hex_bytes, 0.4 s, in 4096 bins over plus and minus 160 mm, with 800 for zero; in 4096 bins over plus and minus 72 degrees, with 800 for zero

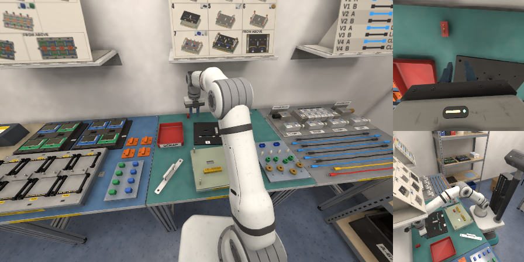R -13 479 656, 0 100 -1, 97 1 25, 28. Base. Camera 549, 0 68 73, 100 0 0

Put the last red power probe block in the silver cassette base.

B017028637FA8037F0BEE800800800
